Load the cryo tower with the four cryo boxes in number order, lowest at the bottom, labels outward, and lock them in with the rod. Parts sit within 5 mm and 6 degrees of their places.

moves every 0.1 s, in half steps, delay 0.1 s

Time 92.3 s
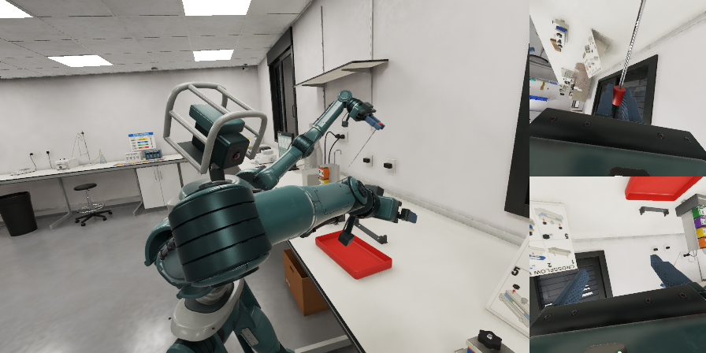C514 R571569394565545561431500573110e487529304 L617523507550558436579500561016e537538517

Re507504501 L435440560479488484500e449522560
R497502504 L430450558481490483500e449534555
R500500500500498500500 L425458560480490481500e449544555
L420464560480488481500
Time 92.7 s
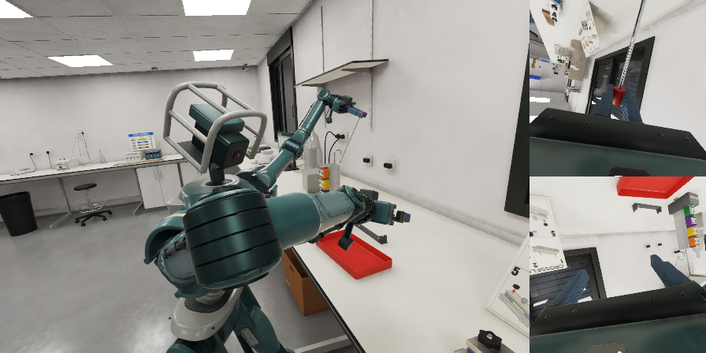C514 R570571398564541566428500570110e489531304 L604510520562541434573500568016e527543529

L417470559480488481500
L415476558482490480500
L415482558482490480500
L417486557482490482500
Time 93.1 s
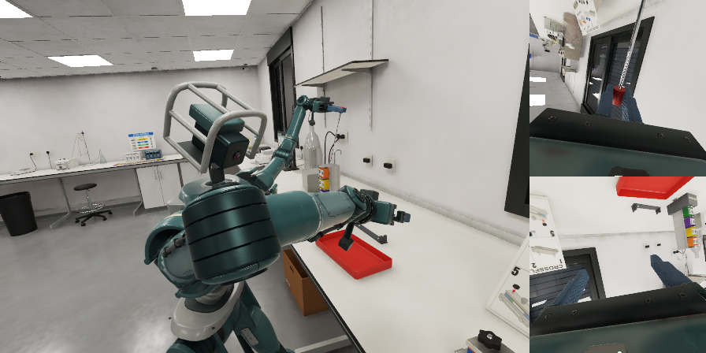C514 R570571398563541566427500569110e489530305 L586504533573522435567500575016e516554539

L425488551485490483500
L436490542488492484500
L452494530490494489500
L467496520492496493500
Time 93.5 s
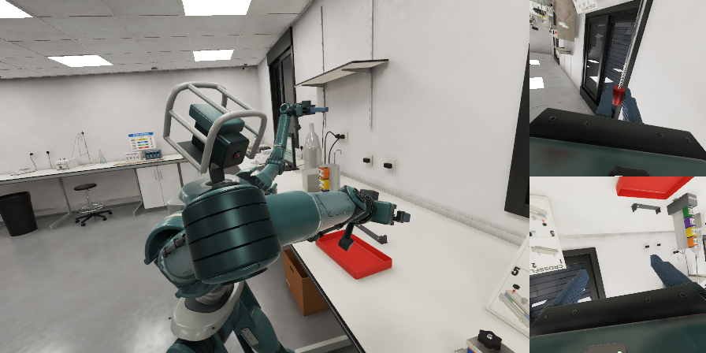C514 R570571398563541566427500569110e489530305 L570501544579505439561500579016e507563544

L485498510
L495500504
hold
hold
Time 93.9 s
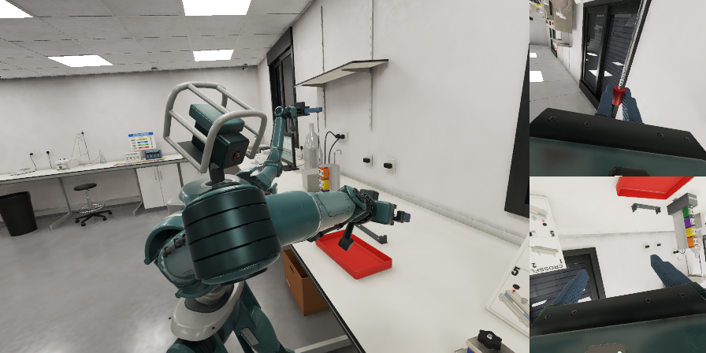C514 R570571398563541566427500569110e489530305 L566501546581500441559501581016e504565545

L500502500
L499514498
L497526499502500499500
L498532501
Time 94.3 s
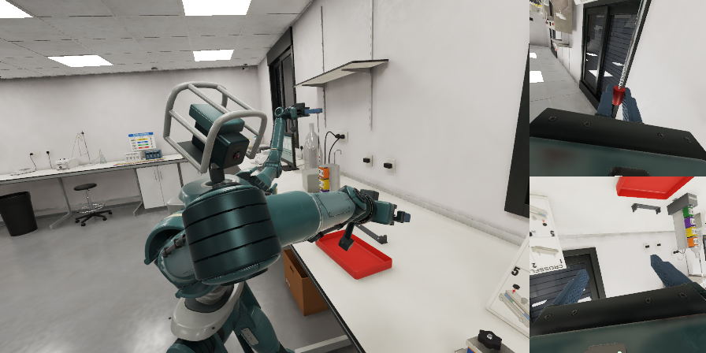C514 R570571398563541566428500569110e489530305 L566503546581500441559501581016e504566545

L498530501499500498500
L499528498
L500528500
L500536500
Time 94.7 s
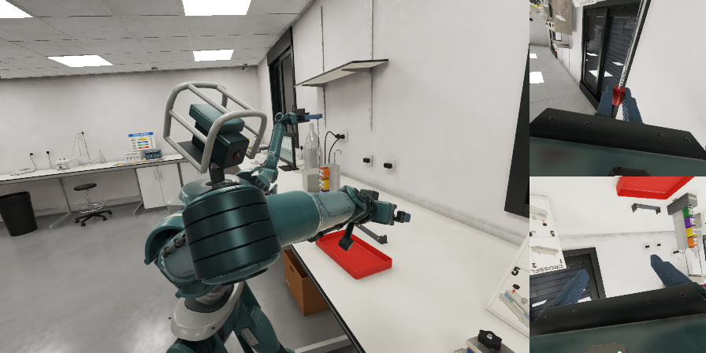C514 R570571398563541566427500569110e489530305 L565509546581500441559500581016e498572547

L500546500
L501556502
L500564500
L500572500
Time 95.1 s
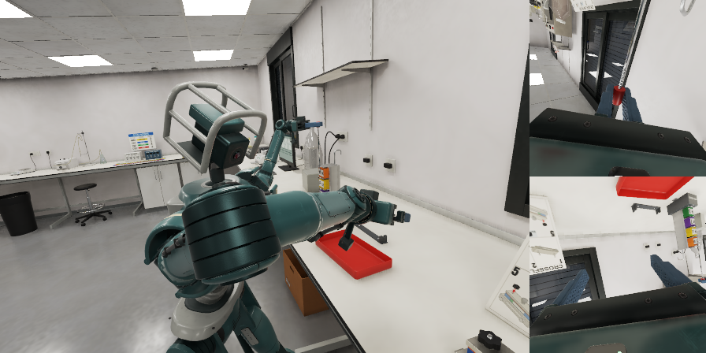C514 R570571398563541566427500569110e489530305 L565519546581499441559500581016e491579547

L500576500
L500584500
L499588503
L501590502
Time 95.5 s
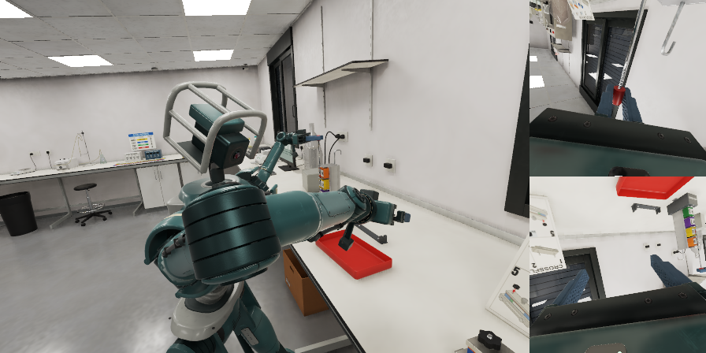C514 R570571398563541566428500569110e489530305 L565536546581499441559500581016e482589546

L500590500
L500588500
L500584500
L500570500
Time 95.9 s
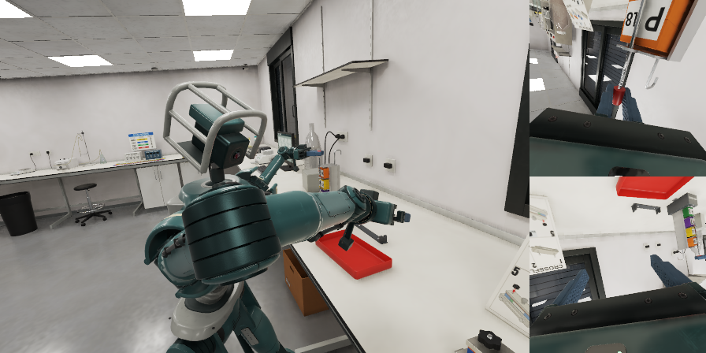C514 R570571398563541566428500569110e489530305 L565555546581499441559500581016e474598542

L498554501
L500536500
L500524500
L500512500
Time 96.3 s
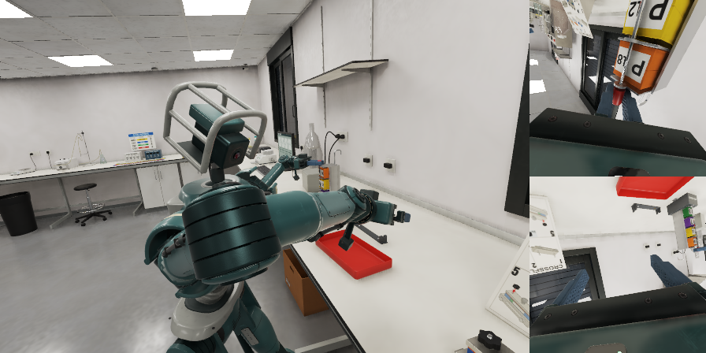C514 R570571398563541566427500569110e489530305 L565565546581499441559500581016e471604539

hold
hold
L500502500501500502514
hold
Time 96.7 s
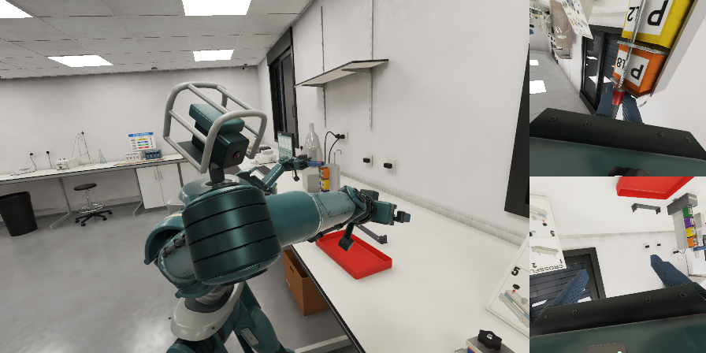C514 R570571398563541566427500569110e489530305 L565566546581499441559500581017e471604538

L501500502500500500500
L500500500
L494500505500500500526
L480496514
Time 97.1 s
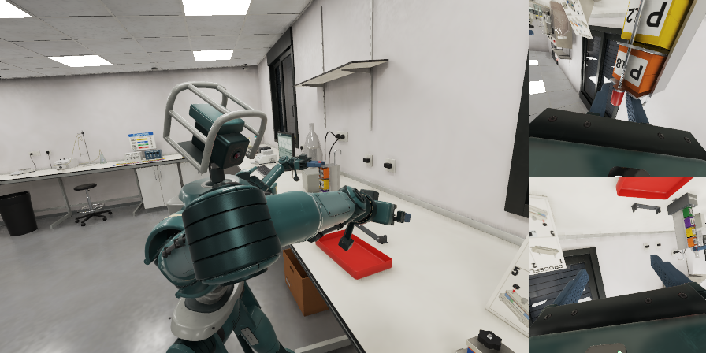C514 R570571398563541566428500569110e489530305 L565566546581500441559500581035e471604538

L465492528
L448490540
L437488545
L435488549
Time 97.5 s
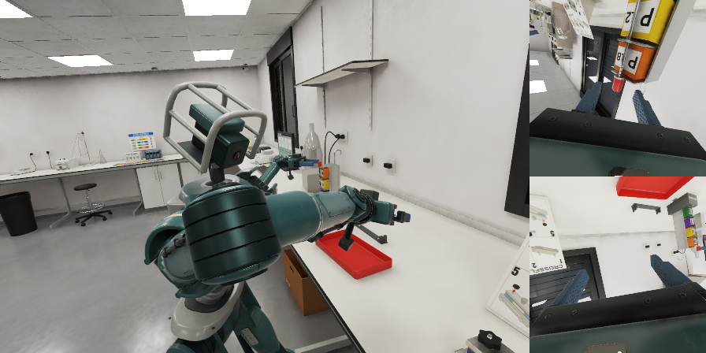C514 R570571398563541566427500569110e489530305 L557565553581500441559500581056e469604538

L445488542
L461492530
L476494518
hold
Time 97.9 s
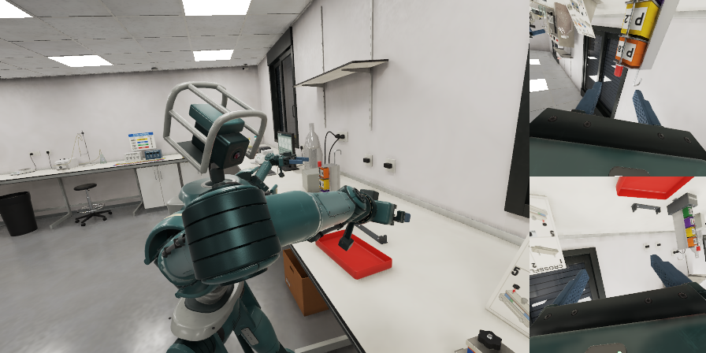C514 R570571398563541566427500569110e489530305 L546563561581500441559500581056e467601539

hold
hold
hold
hold
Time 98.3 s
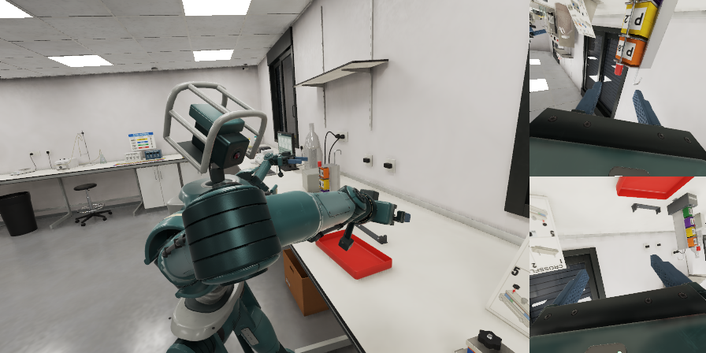C514 R570571398563541566428500569110e489530305 L545562561581500441559500581056e467601539

hold
hold
hold
hold
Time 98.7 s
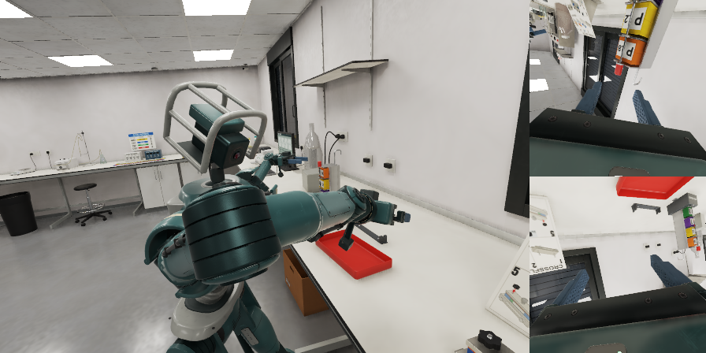C514 R570571398563541566428500569110e489530305 L545562561581500441559500581056e467601539

done
